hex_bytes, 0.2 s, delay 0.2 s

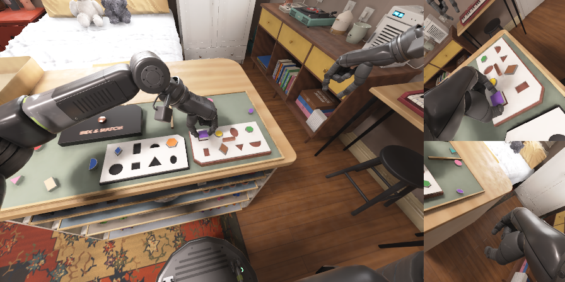R 370 274 404, 0 100 0, -61 0 79, 16, tips 15 25 124, 15 69 126, 6 43 74, -10 40 66, -21 39 60. L -14 371 309, 0 100 -1, -98 0 -21, 13, tips 15 -28 125, 15 -67 126, 7 -45 63, -10 -42 56, -22 -41 51. Base. Camera 417, 3 80 60, 100 -3 0

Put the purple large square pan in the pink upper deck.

800800800800800800D51800800800800800800800800800800800800800800800800800800800800800D4A80382D8028017D1802800800800800800800800800800800800800
